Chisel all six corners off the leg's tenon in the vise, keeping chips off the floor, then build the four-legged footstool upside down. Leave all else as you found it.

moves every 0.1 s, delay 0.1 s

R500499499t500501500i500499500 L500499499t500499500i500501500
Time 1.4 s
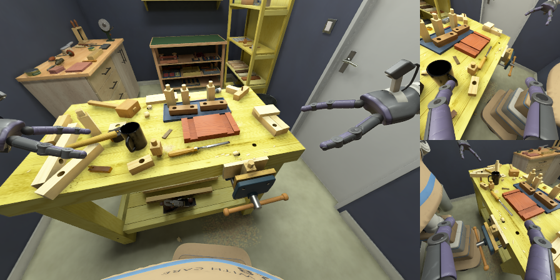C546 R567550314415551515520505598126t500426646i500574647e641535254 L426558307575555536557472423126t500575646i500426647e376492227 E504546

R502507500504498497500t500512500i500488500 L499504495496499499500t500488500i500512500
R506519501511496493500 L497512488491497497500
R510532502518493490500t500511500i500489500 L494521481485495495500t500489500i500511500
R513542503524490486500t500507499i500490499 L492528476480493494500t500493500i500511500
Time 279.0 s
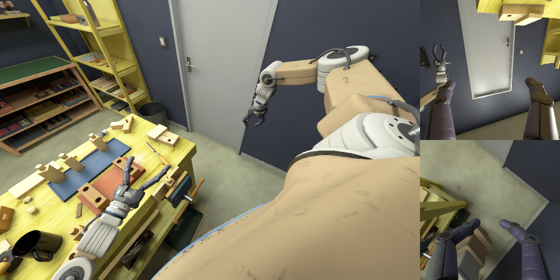C549 R561628395499598518600500504035t500474646i500526647e586534341 L447607318526500597403500526126t500574646i500426647e414599195 E460548

B496506543
B494508554
B493510562
B493510568
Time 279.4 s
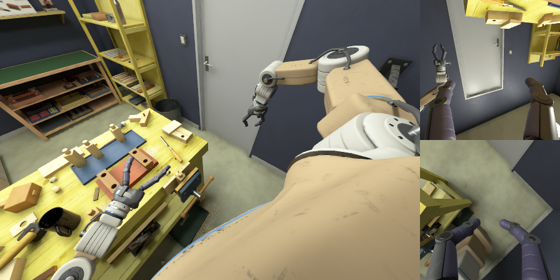C549 R561628395499598518600500504035t500474646i500526647e587533340 L447607318526500597403500526126t500574646i500426647e415599195 E460548

B493511574
B492512576
B492512580
B491512581
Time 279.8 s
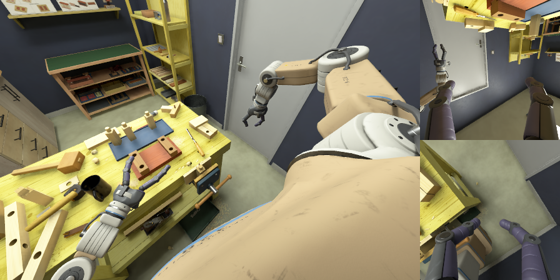C549 R561628395499598518600500504035t500474646i500526647e587534341 L447607318526500597403500526126t500574646i500426647e415599195 E460548

R500498498 B492512579
B492511574
B493510569
B494510562
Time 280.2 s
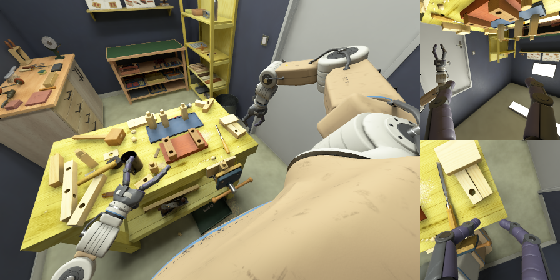C549 R561628395499598518600500504035t500474646i500526647e587534341 L447607318526500597403500526126t500574646i500426647e415599196 E460548

B495509554
B495507545
B496505534
B498503524
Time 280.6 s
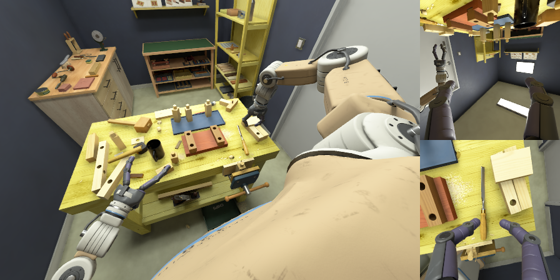C549 R561628396499598518600500504035t500474646i500526647e587534341 L447607318526500597403500526126t500574646i500426647e415599196 E460548

B499502511
hold
hold
hold
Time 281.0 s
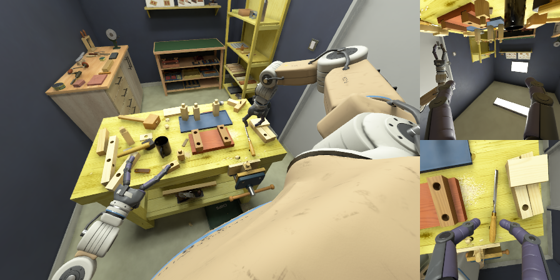C549 R561628396499598518600500504035t500474646i500526647e587534341 L447607318526500597403500526126t500574646i500426647e415599196 E460548

R504520496500501507500
R509542493500502514500
R512550492500502516500
R512547493500501516500
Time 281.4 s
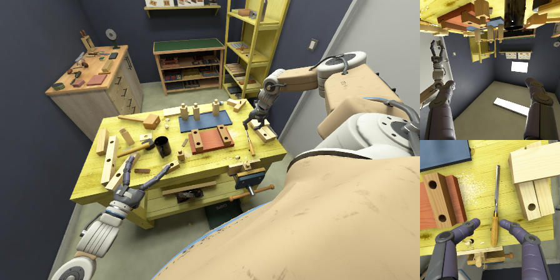C549 R563637395490598518600509502035t500474646i500526647e589538340 L447607318526500597403500526126t500574646i500426647e415599196 E460548

R508529495500501511500
R503508497
hold
hold
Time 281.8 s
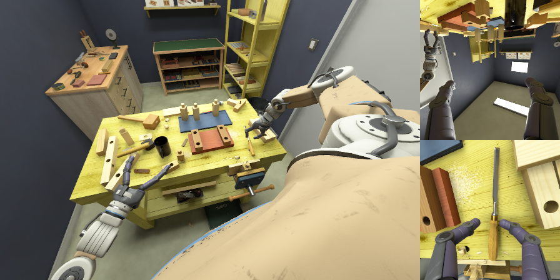C549 R565650393476596517597524500035t500474646i500526647e590545338 L447607318526500597403500526126t500574646i500426647e414599195 E460548

R501507497t500504500i500496500
R501515497t500505499i500491498
R501516498t500503500i500497500
R501513499t500507498i500489497
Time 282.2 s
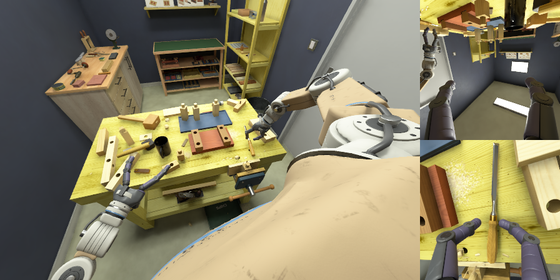C549 R565654393476595517597524501030t500477646i500523646e589547339 L447607318526500597403500526126t500574646i500426647e415599196 E460548

R500511499t500500501i500502501
R500509498
R500505498
hold
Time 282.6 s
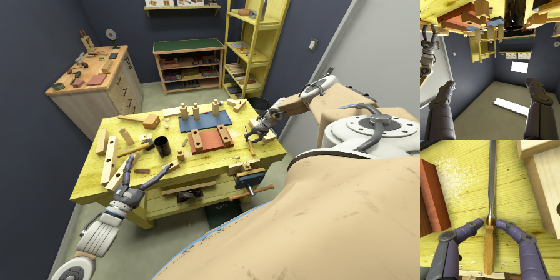C549 R566660393476596517597524501024t500479646i500519646e586552339 L447607318526500597403500526126t500574646i500426647e415599196 E460548

hold
Ri500503501
Rt500505500i500497501
Ri500496501
Rt500505500
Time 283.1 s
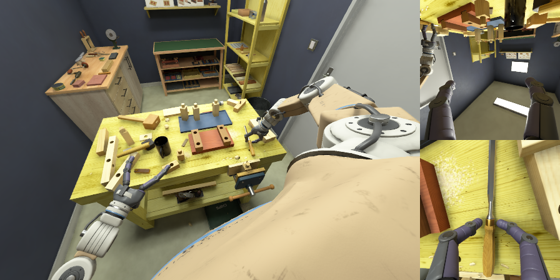C549 R566660393476595517597524500025t500479646i500520646e586552339 L447607318526500597403500526126t500574646i500426647e415599196 E460548

Rt500505500i500495500
Rt500505500i500495500
Rt500505500i500495500
Rt500505498i500492497
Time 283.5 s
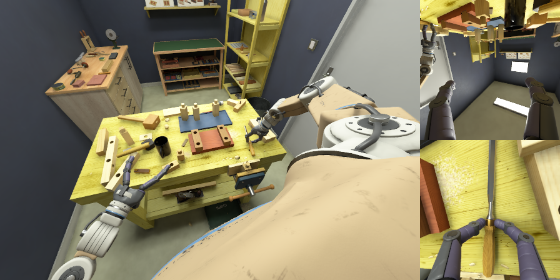C549 R566660393476595517597524501014t500485646i500515647e586552339 L447607318526500597403500526126t500574646i500426647e415599196 E460548

Rt500515493i500478489
Rt500524486i500465479
Rt500526485i500464477
Ri500464478
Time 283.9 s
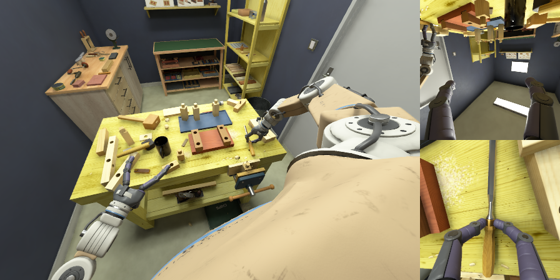C549 R566660393476595517597524501010t500486646i500513646e586552339 L447607318526500597403500526126t500574646i500426647e415599196 E460548

hold
hold
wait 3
R500493498
R500485498
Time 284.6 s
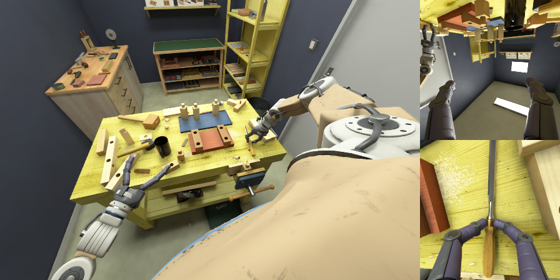C549 R566660393476595517597524501009t500487645i500513646e586552339 L447607318526500597403500526126t500574646i500426647e415599196 E460548

R500470498
R498457497
R489454494499505499500
R478459489498511498500
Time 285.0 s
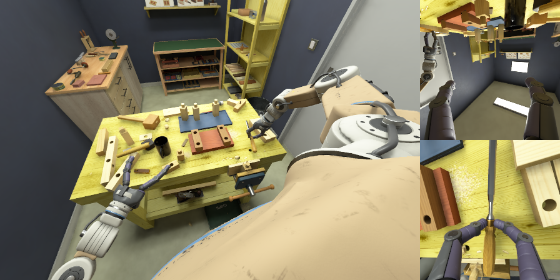C549 R565647392476595518597524500009t500487645i500513646e592545338 L447607318526500597403500526126t500574646i500426647e415599195 E460548

R467475483497518496500
R459490480497523495500
R453496479496525495500
R455497479496524495500
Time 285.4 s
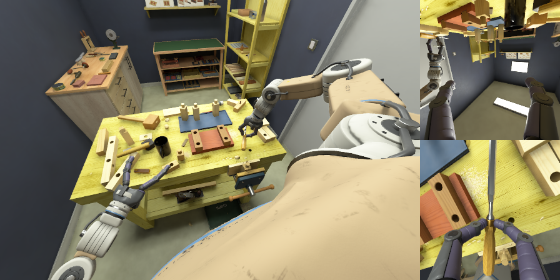C549 R551639386487597520594518471009t500487645i500513646e592540338 L447607318526500597403500526126t500574646i500426647e414599196 E460548

R456498478496524495500
R455498478497525496500
R456498478497525496500
R455498478496525495500
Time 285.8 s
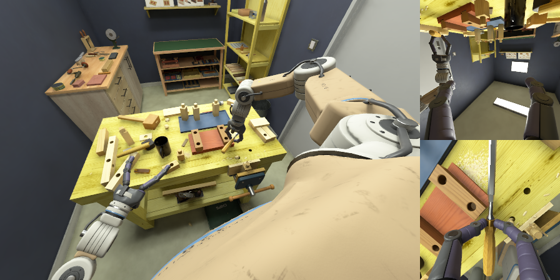C549 R532639377500599517579510440009t500487645i500513646e576541345 L447607318526500597403500526126t500574646i500426647e415599196 E460548

R454498478496526495500
R456499479496525495500
R457501479497525495500e437505494
R460505480497523496500e436502490
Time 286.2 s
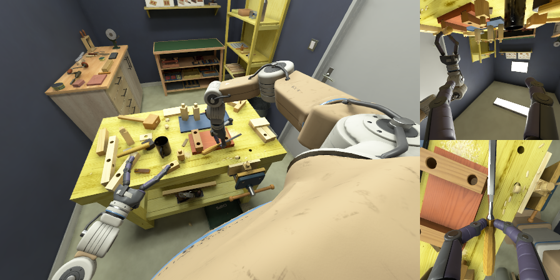C549 R514639368513599508552500414009t500487645i500513646e552544347 L447607318526500597403500526126t500574646i500426647e415599196 E460548

R472513486498515497500e452506487
R484521492499508499500e468515488
R496522496500503500500e482517492
R500516498
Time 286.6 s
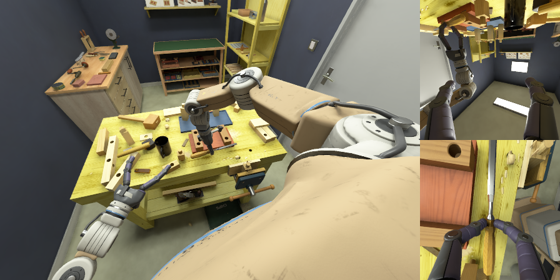C549 R504647364518598503534496406009t500487645i500513646e532547343 L447607318526500597403500526126t500574646i500426647e416599196 E460548

R502508499
R501501499
hold
hold
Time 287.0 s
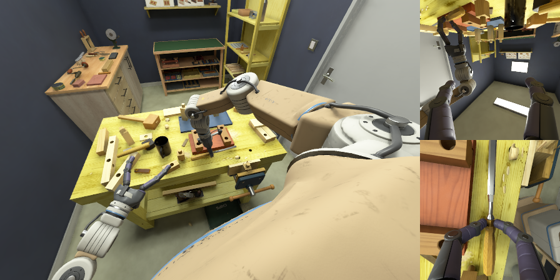C549 R503650364518598503534497406009t500487645i500513646e530550341 L447607318526500597403500526126t500574646i500426647e415599196 E460548

R500507498
R500515498
R501518498
R501514499
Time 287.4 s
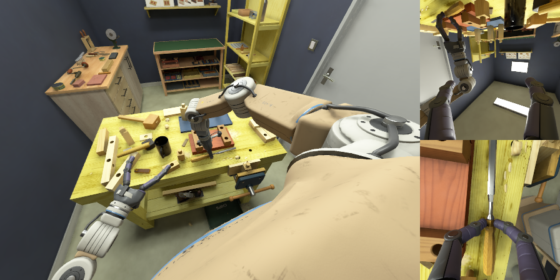C549 R503655364518598503534496406009t500487645i500513646e529553340 L447607318526500597403500526126t500574646i500426647e415599196 E460548

R501511499
R501507498
R500503498
hold
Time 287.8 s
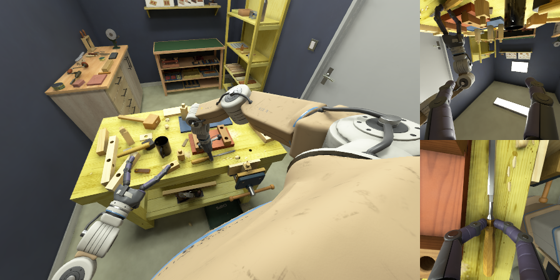C549 R503660364518598503534497406009t500487645i500513646e527557338 L447607318526500597403500526126t500574646i500426647e415599196 E460548

hold
Rt500519491i500471485
Rt500507497i500489496
Rt500499500i500501500
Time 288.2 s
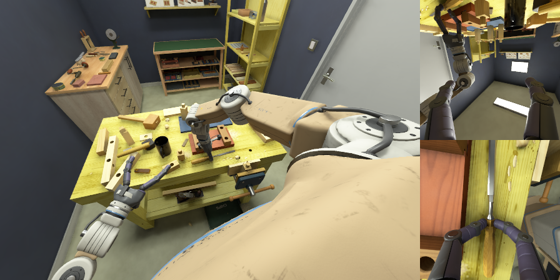C549 R503660364518598503534497406010t500487645i500513646e526558338 L447607318526500597403500526126t500574646i500426647e415599196 E460548

Rt500497500i500503500
R501499498t500495500i500505500
Rt500491500i500508500
hold
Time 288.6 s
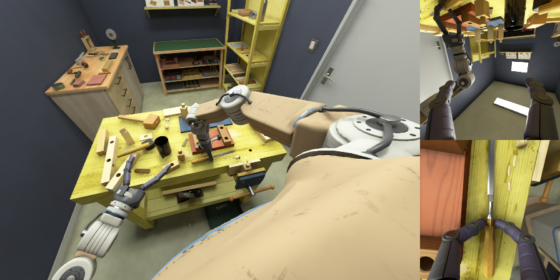C549 R503660364518598503534497406018t500483646i500517646e526558338 L447607318526500597403500526126t500574646i500426647e415599196 E460548

hold
Ri500502500
hold
R501496498
R501486498500501500500
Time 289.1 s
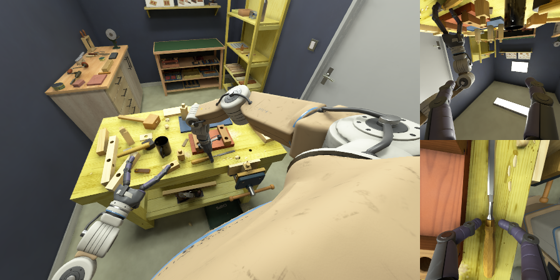C549 R503660364518598503534497406031t500476646i500523646e526558338 L447607318526500597403500526126t500574646i500426647e415599196 E460548

R501475498
R500469499500500500500
R501470499
R501482498
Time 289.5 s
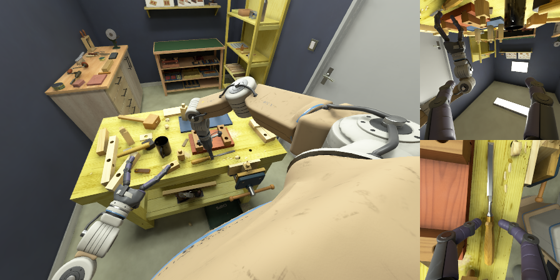C549 R503652364517598503533497406031t500476646i500523646e530552341 L447607318526500597403500526126t500574646i500426647e415599196 E460548

R501493498
hold
hold
R508498486501495499500t500504500i500495500
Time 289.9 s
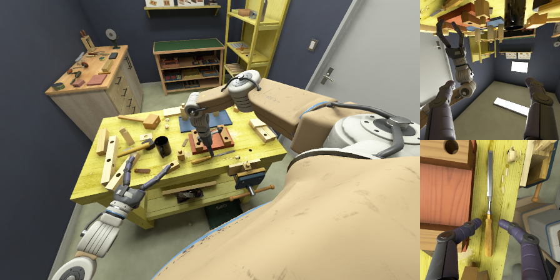C549 R503648364518598503533497406031t500476646i500523646e531549342 L447607318526500597403500526126t500574646i500426647e415599196 E460548

R516497473502488498500
R523496463504483498500t500504500
R527496456504480497500t500504500i500495500
R529497452504478497500t500504500i500495500e512497503
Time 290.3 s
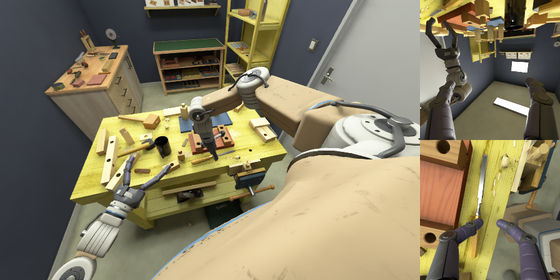C549 R509647355519598509547499412023t500480646i500519646e539547345 L447607318526500597403500526126t500574646i500426647e416599196 E460548

R529499453504478496500t500504500i500495500e498496500
R529506454504478496500t500504500i500495500e490505497
R529516456504477496500t500504500i500495500e485519493
R526527463504478496500t500504500i500495500
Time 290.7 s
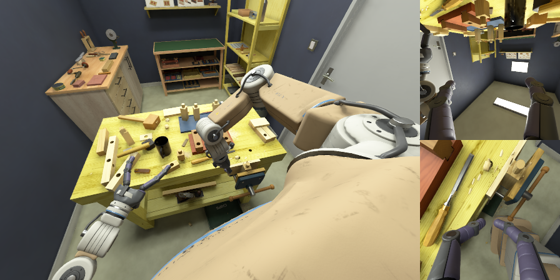C549 R522648336518596522573502432013t500485646i500514647e540547345 L447607318526500597403500526126t500574646i500426647e415599196 E460548

R523536469504479497500t500504500i500495500
R521542474503481497500t500504500i500495500
R518543480503484497500t500504500i500495500e503543481
R515542485503487498500t500504500i500495500e513540482
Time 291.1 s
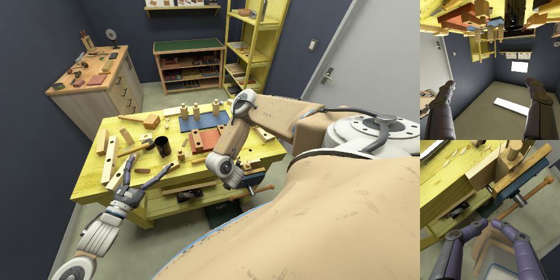C549 R532663323514593533591501458003t500489646i500509647e534564339 L447607319526500597403500526126t500574646i500426647e415599196 E460548

R511540488502490499500t500504500i500497500e520533486
R508537493501494500500t500502499i500496498e522526488
R504533497t500504498i500492496e518519490
R502529500i500493497e514514491
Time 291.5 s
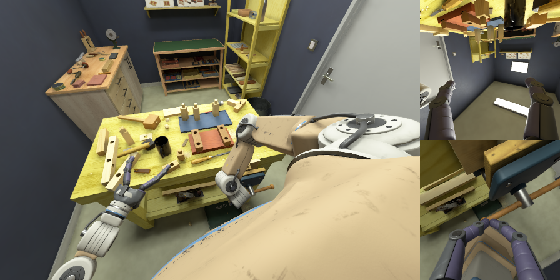C549 R536681318512592538596499472000t500492646i500506647e541579332 L447607319526500597403500526126t500574646i500426647e415599196 E460548

R501526500t500504499e510512492
R501521499e507510492
R501519499e507510492
R503518500t500512494i500481490e507509492
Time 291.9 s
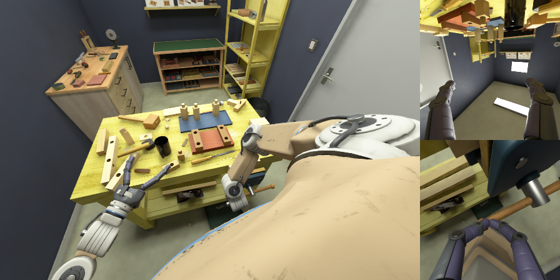C549 R537693319511592538596500472000t500492646i500505647e545585327 L447607319526500597403500526126t500574646i500426647e415599196 E460548

R505517501t500521488i500469480e508509492
R506517501t500525484i500464474e508509491
R507517501e508510491
R509516501e508509491
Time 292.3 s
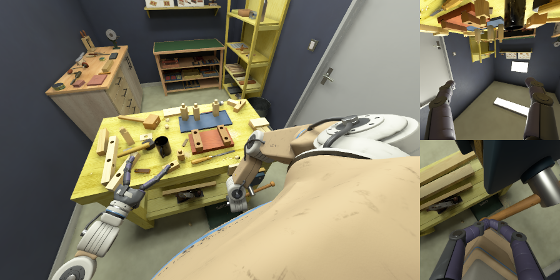C549 R539701319511592538596500472000t500494645i500504646e549590324 L447607319526500597403500526126t500574646i500426647e415599196 E460548

R511515502e506508492
R509512501e504506493
R507508501e504505494
R504503500t500521487i500468478e503502497
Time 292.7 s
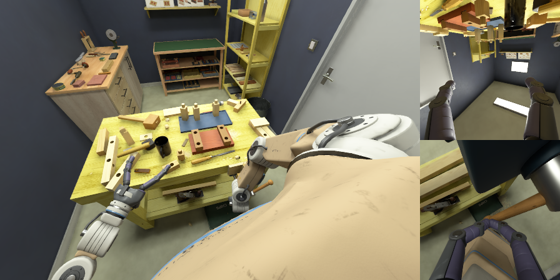C549 R542708320511592538596500472000t500494645i500504646e551593320 L447607319526500597403500526126t500574646i500426647e415599196 E460548

Rt500515491i500476485
Rt500508495i500485492
Rt500501499i500496498
Rt500499499i500499499
hold
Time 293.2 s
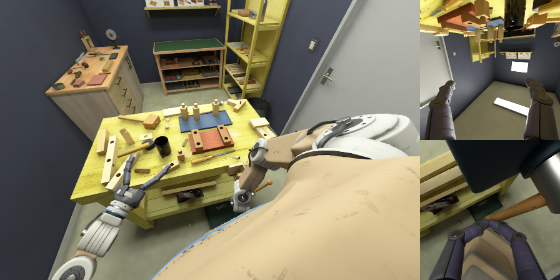C549 R543709320511592537596500472000t500492645i500503646e552593319 L447607319526500597403500526126t500574646i500426647e415599196 E460548

R501499500i500499499
R501500500
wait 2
R498487499i500500499
R496473498t500493501i500509502
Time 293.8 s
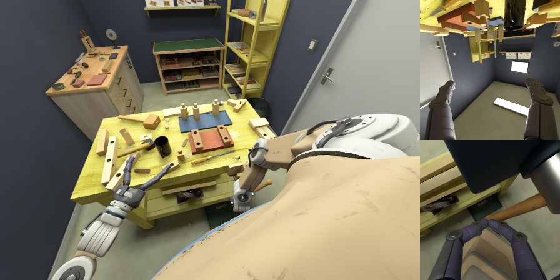C549 R544709320511592537596500472000t500490645i500504645e552593319 L447607319526500597403500526126t500574646i500426647e415599196 E460548

R494461497t500479502i500525503
R492453497t500470501i500534502
R490450497i500529500
R490449497500499499500
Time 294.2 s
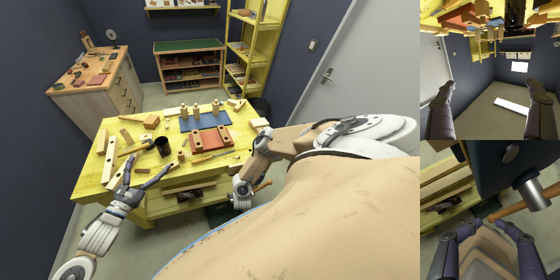C549 R541694319511592537596500472034t500473647i500523648e557586327 L447607319526500597403500526126t500574646i500426647e415599196 E460548

R494449499499497499500i500507499
R498448504498495500500
R505450511495490500500t500501500e515474518
R512452516492485499500i500499500e527457525
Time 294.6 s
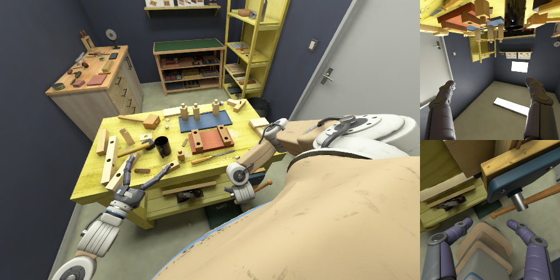C549 R538673319509593535597500476063t500460646i500539647e565581331 L447607319526500597403500526126t500574646i500426647e415599196 E460548

R518456518490482499500e549447517
R522457520488480499500e564443504
R522461524488479500500t500501500
R521466530488480501500
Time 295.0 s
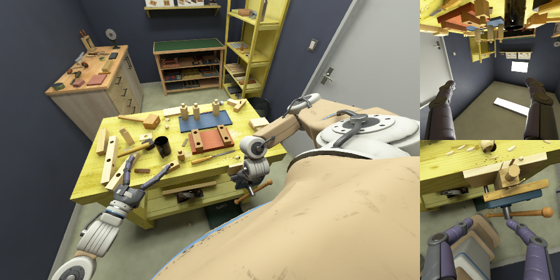C549 R545654327502597523600497501062t500461646i500539647e584561337 L447607318526500597403500526126t500574646i500426647e415599196 E460548

R518480538491486501500
R514496541495492501500
R510504537
R507506525
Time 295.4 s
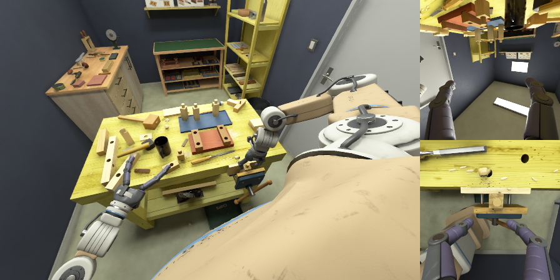C549 R552646343498599510597500522061t500461646i500539647e599546333 L447607319526500597403500526126t500574646i500426647e415599196 E460548

R504503512
hold
hold
hold
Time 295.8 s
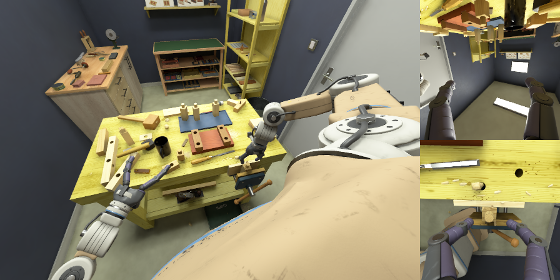C549 R554648349497599510597500523061t500461646i500539647e599546333 L447607318526500597403500526126t500574646i500426647e415599196 E460548

hold
hold
R499499498
hold
hold
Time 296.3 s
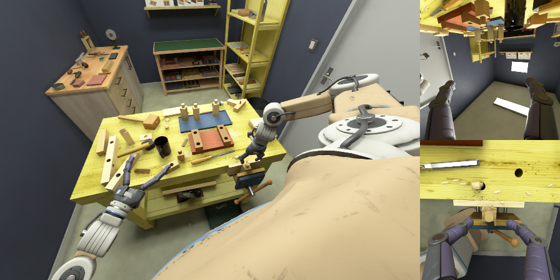C549 R554649349497599510597500523061t500461646i500539647e599546333 L447607318526500597403500526126t500574646i500426647e415599196 E460548

hold
R499511499498499499500t500505500i500495499
R498523499496499499500
R498526499497500499500i500495500
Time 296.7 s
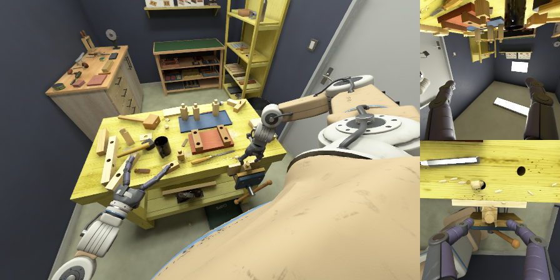C549 R554652349498600508597500524057t500463646i500537647e598548334 L447607319526500597403500526126t500574646i500426647e415599196 E460548

R499523498498500500500t500505499i500491499
R499521498t500501500i500499500
R500518498
R500510499
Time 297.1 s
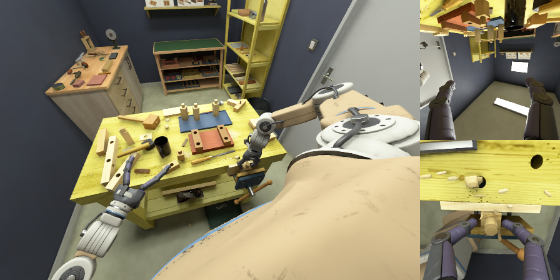C549 R553663349498600505597500524047t500468645i500531646e593554335 L447607318526500597403500526126t500574646i500426647e415599196 E460548

R500502499
hold
hold
Rt500505500i500496500
hold
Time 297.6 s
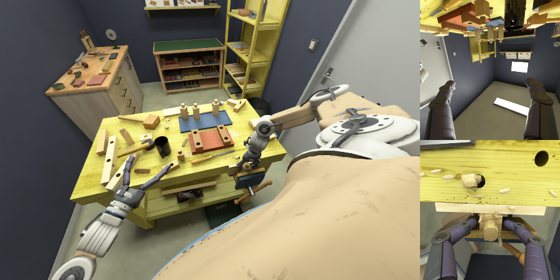C549 R554665349498600505597500524050t500467646i500533646e592555335 L447607318526500597403500526126t500574646i500426647e415599196 E460548

Ri500496500
Rt500505500i500496500
Rt500505500i500496500
Ri500496500
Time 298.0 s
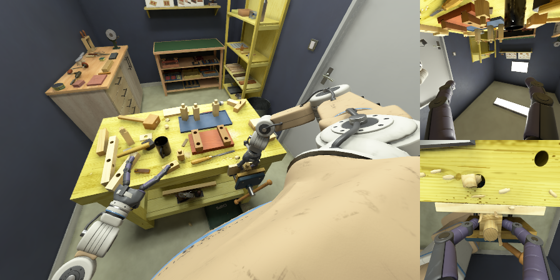C549 R554665349498600505597500524039t500473646i500529646e592555335 L447607318526500597403500526126t500574646i500426647e415599196 E460548

Rt500505500i500496500
Rt500505499i500493499
Rt500515495i500478493
Rt500523490i500465485
Rt500526488i500462482
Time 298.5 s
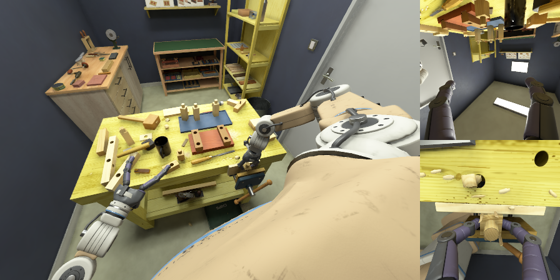C549 R554665349498600505597500524033t500476646i500526646e592555335 L447607318526500597403500526126t500574646i500426647e415599196 E460548

Rt500527488i500461481
hold
Rt500526489
hold
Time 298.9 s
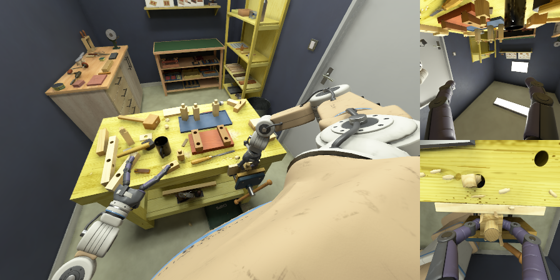C549 R554665349498600505597500524031t500478645i500526646e592555335 L447607318526500597403500526126t500574646i500426647e415599196 E460548

hold
R500495498
R500491498
R500488499
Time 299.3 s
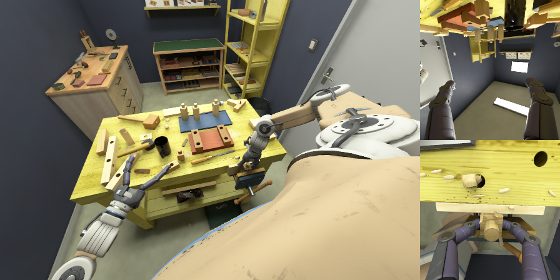C549 R554664349498600505597500524031t500478645i500526646e592555335 L447607318526500597403500526126t500574646i500426647e415599196 E460548

R499485499
R500479498
R500473498
R500470499
